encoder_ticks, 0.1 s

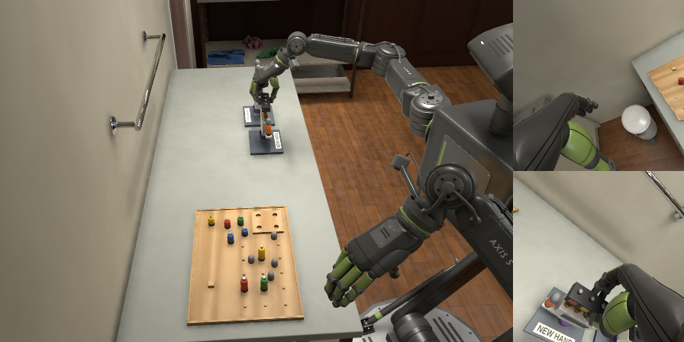R joints 81 103 -75 78 97 -60 -12, 351 -687 188, 0 -1 -100, 97 -24 1, 24, tips 15 26 124, 24 64 125, 6 64 125, -10 43 56, -22 42 51. L joints 99 53 -61 114 77 -102 55, 455 223 336, 0 0 -100, -100 0 0, 96, tips 15 12 123, 21 -106 124, 4 -106 125, -13 -107 122, -28 -104 102. Torso joints 339. Base. Camera 758 646 949, -21 -76 -61, -96 28 -1
2968,3219,1197,2936,3156,1368,1910,24,15,26,124,24,64,125,6,64,125,-10,43,56,-22,42,51,3179,2656,1349,3342,2929,893,2674,96,15,12,123,21,-106,124,4,-106,125,-13,-107,122,-28,-104,102,339,0,0,2048

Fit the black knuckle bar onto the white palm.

2959,3218,1153,2915,3198,1413,1853,9,18,58,111,22,47,119,5,49,117,-10,43,56,-21,41,51,3178,2657,1349,3343,2929,893,2673,96,15,12,123,21,-106,124,4,-106,125,-13,-107,122,-28,-104,102,339,0,0,2048
